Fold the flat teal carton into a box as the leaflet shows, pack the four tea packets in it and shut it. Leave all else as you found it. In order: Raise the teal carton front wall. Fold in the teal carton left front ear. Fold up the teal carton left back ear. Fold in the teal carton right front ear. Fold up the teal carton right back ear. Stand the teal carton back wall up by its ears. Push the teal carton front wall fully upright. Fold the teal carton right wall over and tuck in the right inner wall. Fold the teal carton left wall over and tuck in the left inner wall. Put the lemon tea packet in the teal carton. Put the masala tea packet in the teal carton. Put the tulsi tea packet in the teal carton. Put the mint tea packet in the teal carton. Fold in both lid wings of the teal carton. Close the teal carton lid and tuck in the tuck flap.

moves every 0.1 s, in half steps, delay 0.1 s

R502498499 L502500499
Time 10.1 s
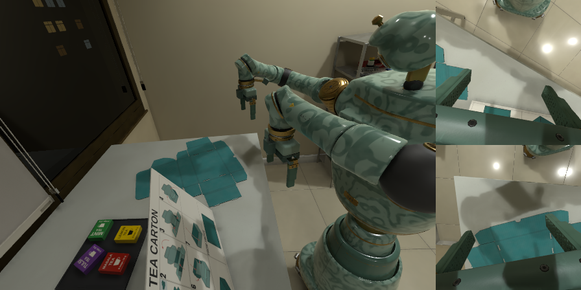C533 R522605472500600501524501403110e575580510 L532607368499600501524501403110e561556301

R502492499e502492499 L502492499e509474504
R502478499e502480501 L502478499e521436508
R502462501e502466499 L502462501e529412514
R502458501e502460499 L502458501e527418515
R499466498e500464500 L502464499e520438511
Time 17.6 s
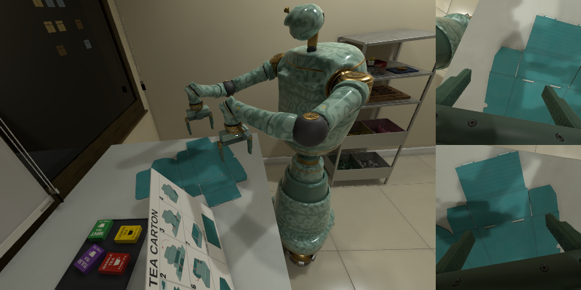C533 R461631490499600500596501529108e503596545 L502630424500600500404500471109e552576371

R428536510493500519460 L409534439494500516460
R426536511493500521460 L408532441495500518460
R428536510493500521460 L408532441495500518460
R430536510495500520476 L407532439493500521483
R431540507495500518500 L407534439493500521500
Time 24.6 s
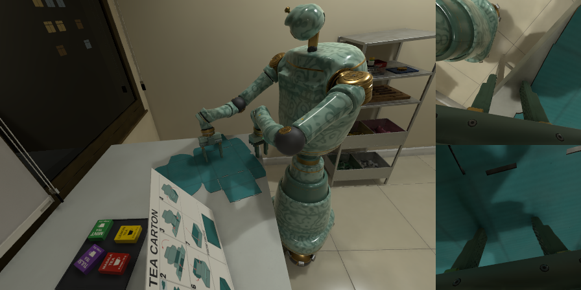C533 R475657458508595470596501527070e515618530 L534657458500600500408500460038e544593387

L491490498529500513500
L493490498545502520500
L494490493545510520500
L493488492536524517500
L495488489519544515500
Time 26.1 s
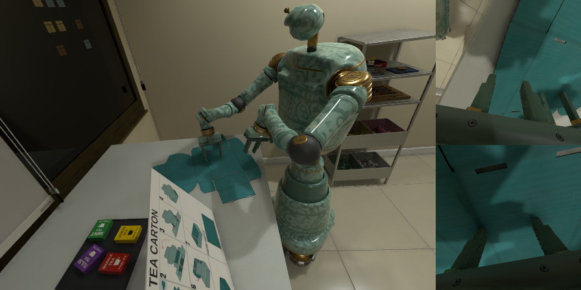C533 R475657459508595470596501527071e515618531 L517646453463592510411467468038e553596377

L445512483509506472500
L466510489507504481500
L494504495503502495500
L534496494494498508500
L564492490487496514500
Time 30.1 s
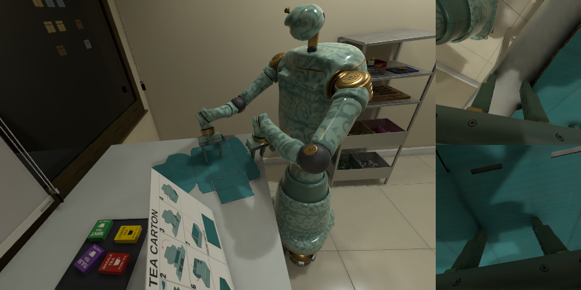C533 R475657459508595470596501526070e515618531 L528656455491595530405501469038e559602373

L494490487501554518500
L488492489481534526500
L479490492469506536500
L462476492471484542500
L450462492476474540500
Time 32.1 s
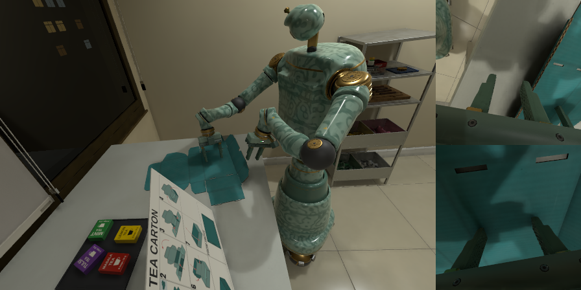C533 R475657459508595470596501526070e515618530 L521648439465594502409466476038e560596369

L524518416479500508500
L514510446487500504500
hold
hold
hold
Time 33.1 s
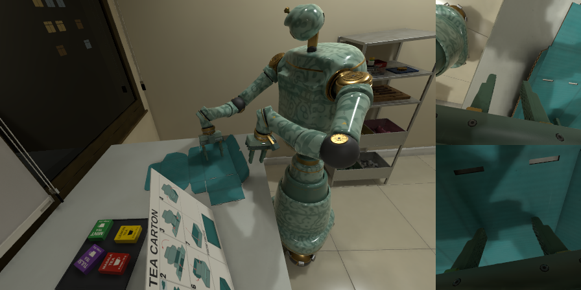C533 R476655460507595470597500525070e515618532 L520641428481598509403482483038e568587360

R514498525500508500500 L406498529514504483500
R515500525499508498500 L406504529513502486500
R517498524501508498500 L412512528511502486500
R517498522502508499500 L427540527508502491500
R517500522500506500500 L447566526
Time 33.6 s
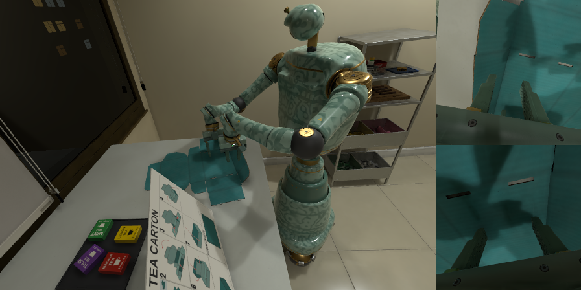C533 R480654466505595470598500518070e516621539 L497642436497598520401500485038e552588374

R518504520500504500500 L476568517
R520506517 L502550508499498502500
R525506514500496500500 L525526507499494502500
R530502510500490500500 L540510509499490502500
R534500509500488500500 L546502514500490500500
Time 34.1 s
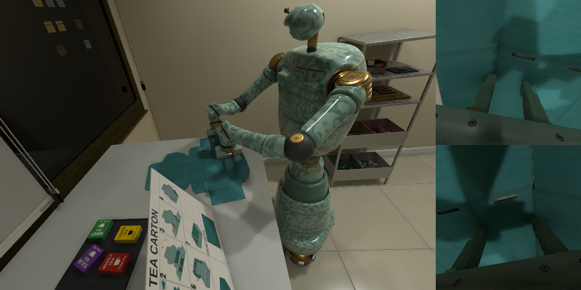C533 R485656470505595469599501517070e519623546 L495655440496598520402500482038e550596380

R534500511500488500500 L548502513500490500500
R534500509500488500500 L546502514500488500500
R529498508499490498500e507508508 L544494514500488500500
R508494493499494498500 L533462513
R484490480 L527430513
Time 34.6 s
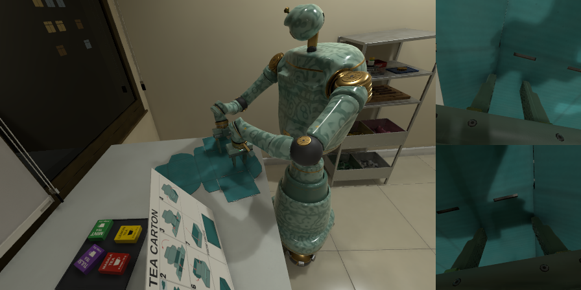C533 R493656472508595470596500527070e521625550 L506654443494598520404500473038e554596375

R467490474 L537424519499500502500
R465496473 L556438529498498507500e499468490
R467498472 L573462537496496514500e500482494
R467498472 L583480541495496518500e496488501
R467500472 L585492542493498521500e485492515
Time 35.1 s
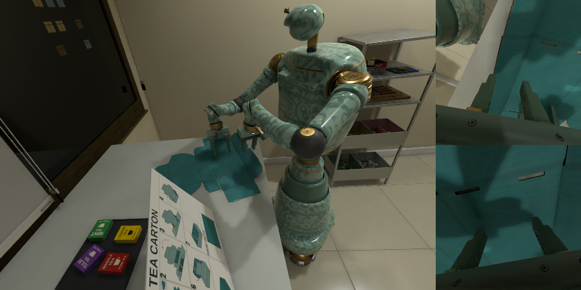C533 R485654466509595470596500527070e517622542 L520639450486597518405492471038e553587372

R467500472501500502500 L576504540492502523500e477500528
R467504474 L538538522487514529500e487532527
R471508477 L500566506486526529500
R483514484 L489552499489520518500
R494514493 L495520497
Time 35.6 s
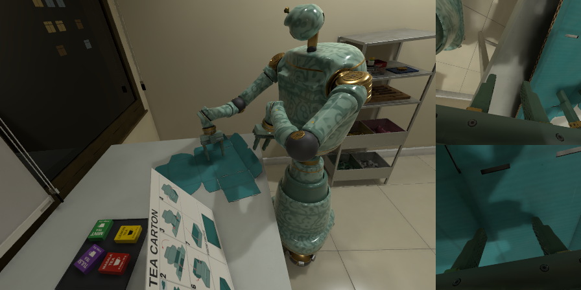C533 R477656459509595471596500527070e515619532 L531648456466593512407468483038e551592377

R500514500 L498502501499502502500
R501514502 L500500500
R501516502
hold
hold
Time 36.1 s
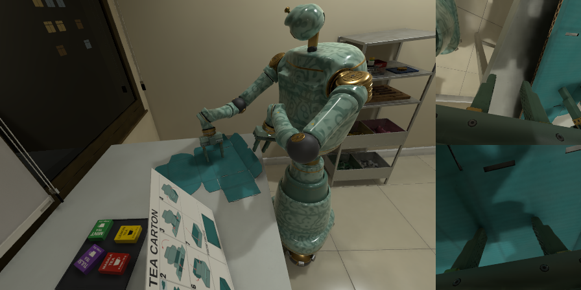C533 R476657458508595470596501527070e516619531 L530648456464593511407466485038e552595377

hold
hold
hold
L496500499
hold
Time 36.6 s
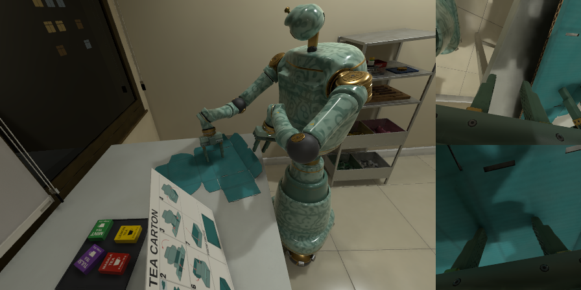C533 R476657458508595470596501527070e516619531 L530648456464593511407466485038e552595377

hold
hold
L494510495500502500500
R501518502 L489516491500504500500
L476504488501500502500
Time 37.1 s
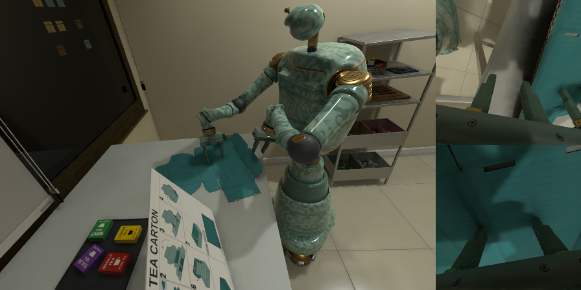C533 R476657458508595470596501527070e516619531 L529650455464593511407466486038e552595377

L462484490502494506500
L454476491506480505500
L455476490509470502500
L455480490508478498500
L455486488504492493500
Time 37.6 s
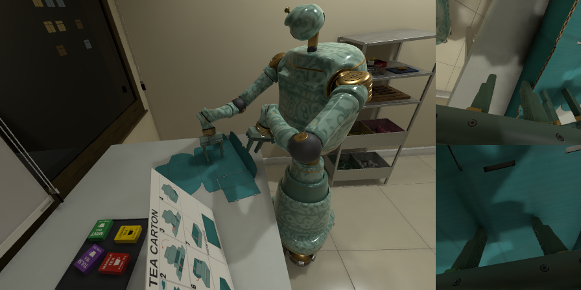C533 R476657458508595470596501527070e516619531 L520646453461591510411465471038e552593376

L454494486504500486500
L454500486505504482500
L456510486505504480500
L461516488505504482500
L475512493503504489500
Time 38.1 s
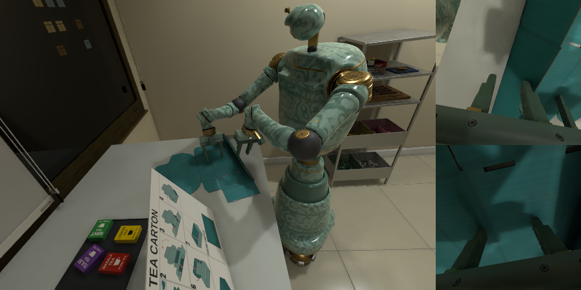C533 R476657458508595470596501527070e516619531 L509646450475596514406480471038e552591375

hold
hold
hold
L531500493494500508500
L565498485490498515500
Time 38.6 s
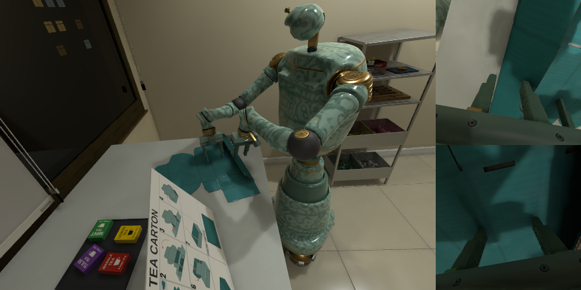C533 R476657458508595470596501527070e516619531 L508647450478596515406483472038e551591376

L581500477484498517500
L575504466482498516500
L559512445481498512500
L543518425479498508500
L532520416479500506500
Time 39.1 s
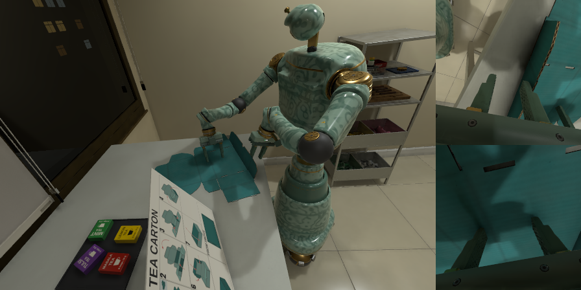C533 R476657458508595470596501527070e516619531 L525648440464593501410466474038e557590369

L525518420479500506500
L514512448487500504500
hold
L499502498
hold
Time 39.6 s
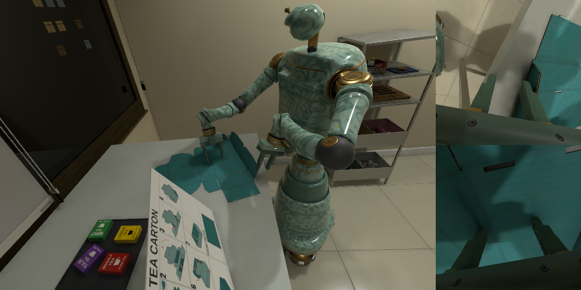C533 R476657458508595470596501527070e516619531 L529651426461591490411459478038e567590362

hold
hold
L472492489499500504500
L446482486498500509500
L441480505498500507500
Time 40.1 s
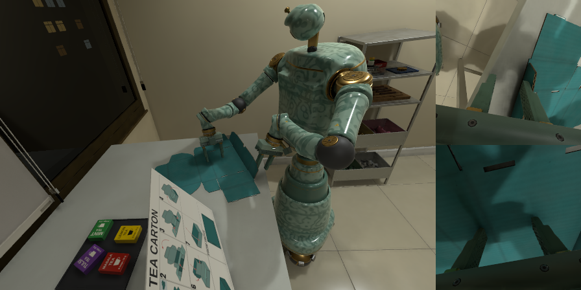C533 R476657458508595470596501527070e516619531 L526650425459591490412458478038e567590361

L449484532499502502500
L462490555496516501500
L473496566492532500500
L483500557485554498500
L488500543479570498500
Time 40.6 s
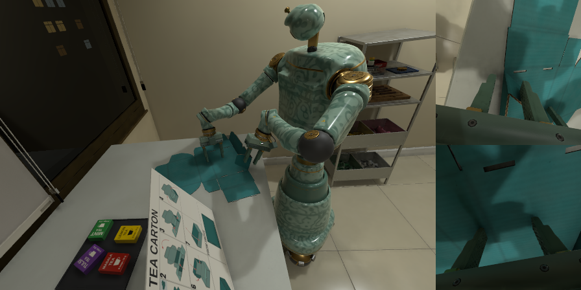C533 R476657458508595470596501527070e516619531 L516647436456589492411455494038e557588369

L494502529475576499500
L496502522475572499500
L498500513483546499500
L502494506494518500500
L517462501496508499500
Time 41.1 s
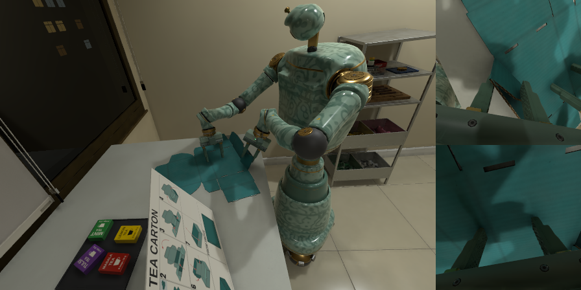C533 R476657458508595470596501527070e516619531 L515647442454589499422460549039e554588372

L528430496493510496500
L507432475491516484500
L477454448492524471500
L453478430494528464500
L441490426497530461500
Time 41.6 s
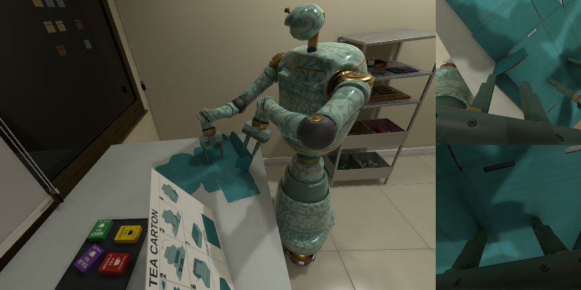C533 R476657458508595470596501527070e516619531 L515634435466594499426474562038e556576368

L437496425497530461500
L436500423497530461500
L435508425497532470500
L431516428498534478500
L428530431497536488500
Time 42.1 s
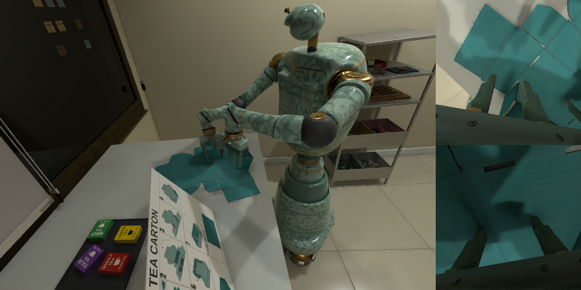C533 R476657458508595470596501527070e516619531 L498635416497600501442497581038e556575368

L427540436497536497500
L425546436498538501500
L428548440499540502500
L447566453499544502500
L466580470499544502500
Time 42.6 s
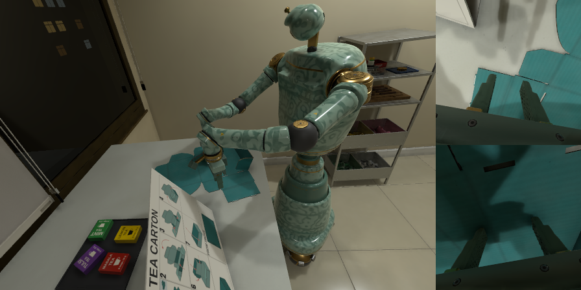C533 R476657458508595470596501527070e516619531 L480645400501600501472499596038e549583377

L483558484499530502500
L494524495
L498504499
hold
hold
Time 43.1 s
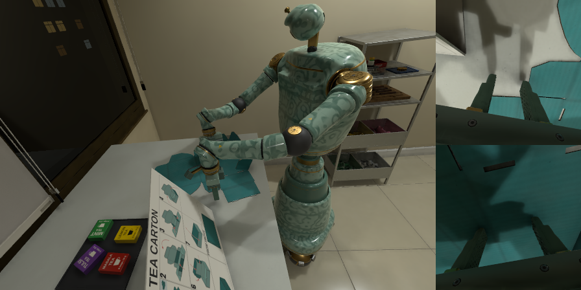C533 R476657458508595470596501527070e516619531 L477654397500600500489500599038e547590381

hold
hold
L499508502500500500483
L497514505
L497518505
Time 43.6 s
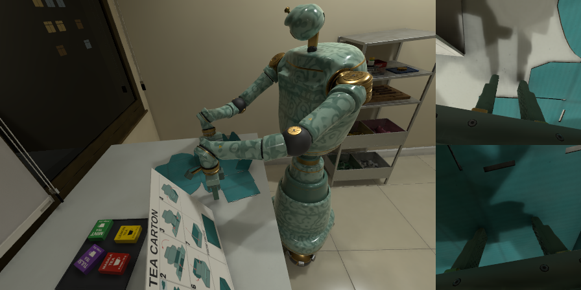C533 R476657458508595470596501527070e516619531 L477656397500600500489500599021e547590381

L495516506
L494510514
L492506523
L493500521501500504500
L495496512499500511500
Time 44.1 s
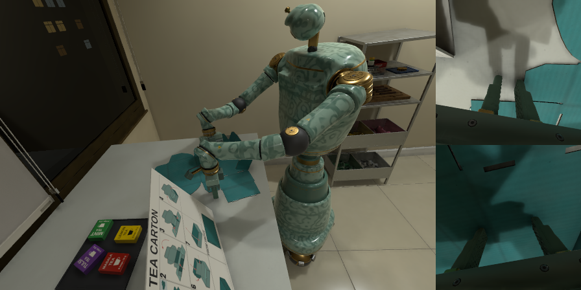C533 R476657458508595470596501527070e515619530 L476657400500600500489500599020e546592384

L496494507496500530500
L496492509495500547500
L500490513496490549500
L501490516497478540500
L504492515505458524500
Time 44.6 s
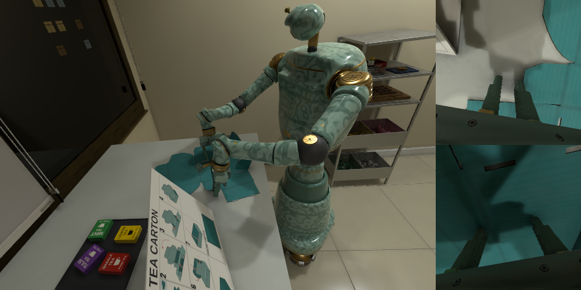C533 R476657459508595470596501527070e515619531 L476655400469595493483502599020e555593372

L504492515517450508500
L501490516534472494500
L494488523546504487500
L488486524544526473500
R504518499 L484480532535536463500
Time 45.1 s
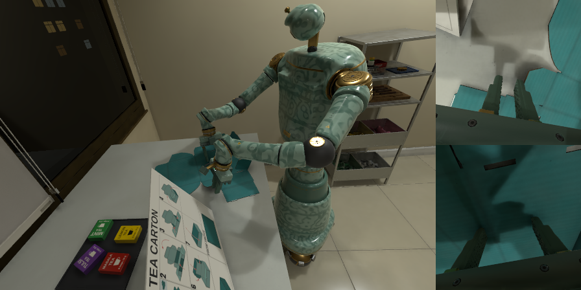C533 R476657459507595471596501527070e515619531 L476652402471595508463481591020e559594369

L480470545522530469500
L481464557511520480500
L482472561499508490500
L482482559494502495500
L482500561499500498500
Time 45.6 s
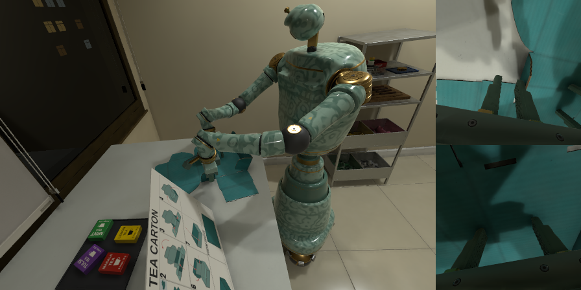C533 R476657459508595470596501527070e515619531 L472645415494597522476477594021e546589382

L482516561509500502500
L482528561518500505500
L484534559523500508500
L483530563525500507500e497526524
L482522561520500505500e493518527
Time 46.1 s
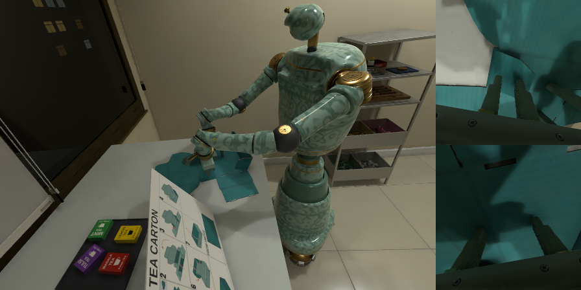C533 R476657459508595470596501527070e515619531 L468651431492594534477465591021e542593391

L488512539511500503500e495510518
R504512499 L496500516504498501500
R501488502502502499500 L502466501501494498500
R500462508502504499500 L508440500500486494500
R506440521502504501500 L524432503498466486500
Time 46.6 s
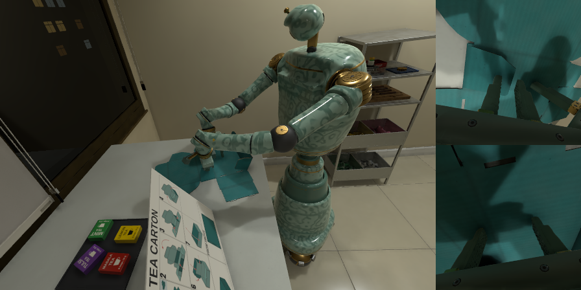C533 R476655459508595471597500526070e515618531 L467648438490591541475458587021e541595394

R515442531504502501500 L538444508496450478500
R515464523504500501500 L530468504497462482500
hold
hold
hold
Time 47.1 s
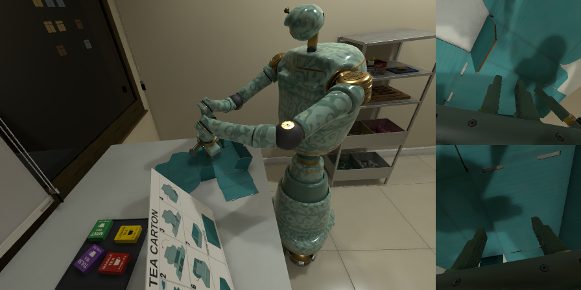C533 R478646463506596473597500524070e512615536 L472639438491593536448464578021e543588387

hold
hold
L502500501
L505498503
hold
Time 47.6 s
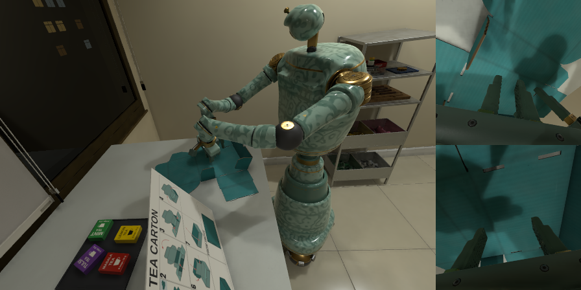C533 R478646463507596473597500524070e512615536 L472639439491593536448464578021e543588387

hold
L500500500
hold
R513488515502502501468 L507502504499490496540
R536466544509502502500 L522504510499466488540
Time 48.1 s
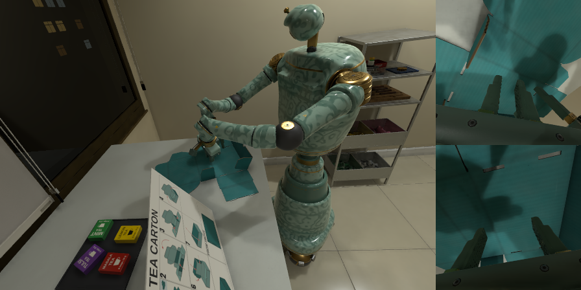C533 R478646464507596473597500524070e512615536 L473639439491593536448464578021e543588387

R556450569516502504500 L532506518499448482540
R567444579518502505500e480458575 L537506520498440478520
R572458577516502512500e489464576 L537506519498440478500
R577484573513502523500e503482576 L535506519498440478500
R583508570508504533500e515500573 L537510520500440477500
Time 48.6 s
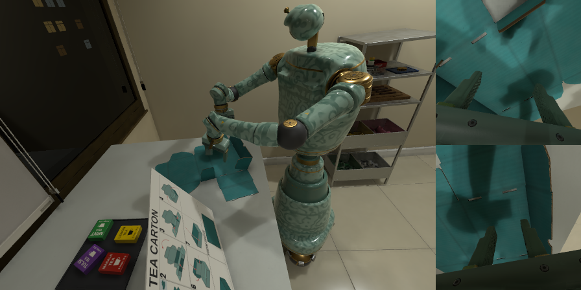C533 R493635481498599485597506522038e509608552 L481641443491595531413478544080e544585383

R585518565505504540500e521508565 L537510520500438479500e498478494
R585524563511504536500e512496540 L539516518498440480500
R584526559522506527500e481456506 L539522518498440480500
R558540556525508520500e480460502 L536540517499446482500
R507566546507504517500e533530541 L524556512500460487500
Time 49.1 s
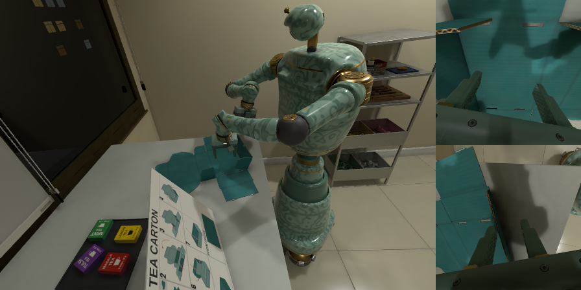C533 R515640496467594497592533521038e511605565 L491645448494596526400496492080e544581382

R478572533492498515500e572576569 L515560508500478494500
R479550521491496511500e559556554 L508542506
R489522505492496509500e534524530 L502522501500498500500
R494512495493496506500e523514521 L501516498
R495510497493498506500 L502514499
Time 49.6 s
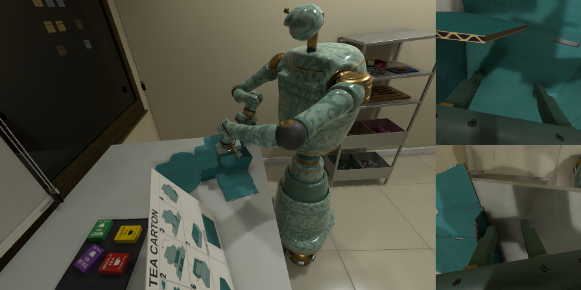C533 R512653502458590493588543520038e521614575 L493656450494596526403500477080e544586384

hold
hold
hold
hold
hold
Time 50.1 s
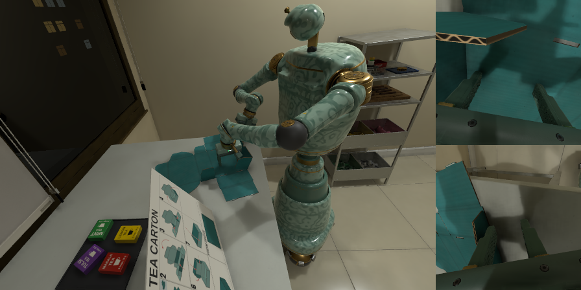C533 R511654502456589491587545520038e523615577 L493656450493596526403499478080e544586384

hold
R498500499
hold
hold
hold
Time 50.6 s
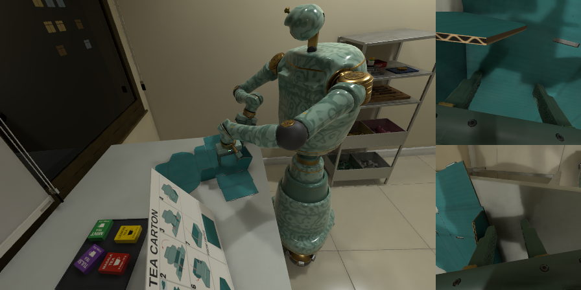C533 R511654502456589491587545520038e523615577 L493656450493596526403499478080e544586384

R473486493 L501514498
R450474485498498501500
R451472466
R468478449501498502500
R491486434503486503500
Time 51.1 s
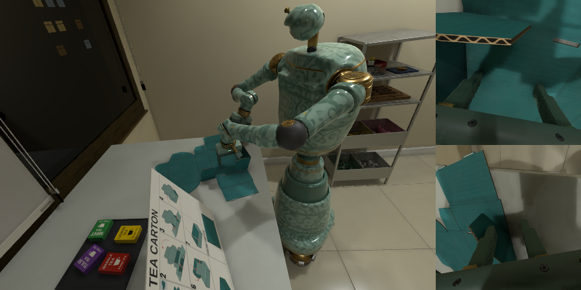C533 R503649497456589490587545520038e520613575 L493656450493596525403499477080e544586383

R507494429507470504500
R514498442514448506500
R514500454519430509500 L501516498
R509500468524422512500
R506502477524426512500
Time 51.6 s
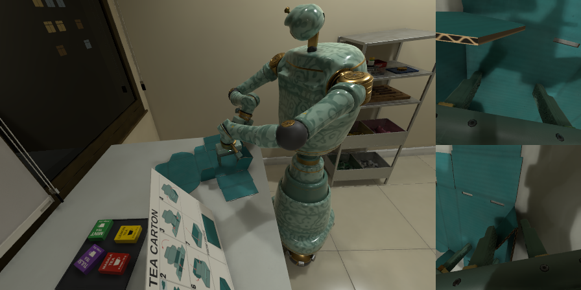C533 R505648483457589483568544558038e514614562 L493656450493596526403499478080e544586383

R502502487515454508500
R503494497506482505500
R517460508505492503500
R525430516511490501500
R497434526516482491500
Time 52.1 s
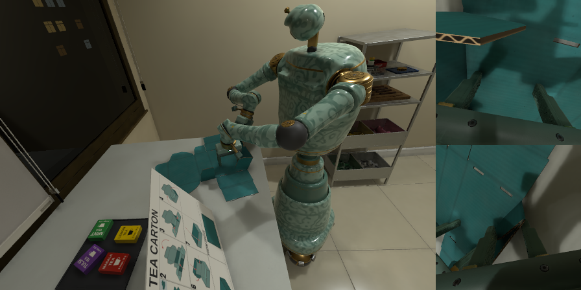C533 R508643482457588480544539580038e512611561 L493656450493596526403499477080e544586383

R456456534521476479500e486450529
R424476539523472471500e496468537
R413490536522470467500
R408496535522470467500
R406498536520470469500
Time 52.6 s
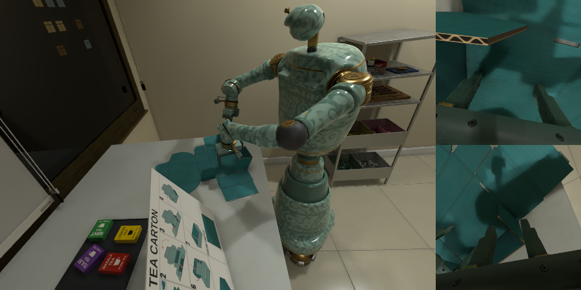C533 R493635491482598490530515594038e508600566 L493656450493596526403499477080e544586383

R406504534518470476500
R403516530513468482500
R403530524508464491500
R402540522502462499500
R404546520501462502500
